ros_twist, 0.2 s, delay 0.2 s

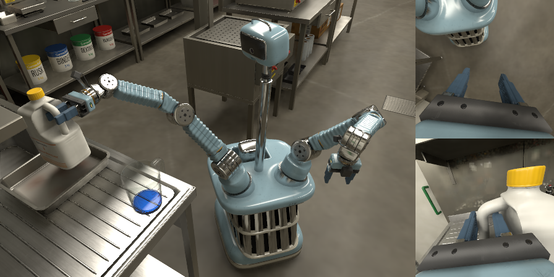R 183 -806 1159, 72 -69 0, -69 -72 -1, 34. L 399 131 844, -16 5 -99, 32 95 -1, 66. Camera 1083 -486 1704, -77 15 -63, 22 97 -4

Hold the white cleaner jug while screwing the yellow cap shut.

right_twist: {linear: {x: 0.008, y: -0.001, z: -0.119}, angular: {x: 0.02, y: -0.01, z: -0.01}}
right_gripper: {position: 0.000}
left_twist: {linear: {x: 0.000, y: 0.000, z: 0.000}, angular: {x: 0.00, y: 0.00, z: 0.00}}
left_gripper: {position: 0.066}
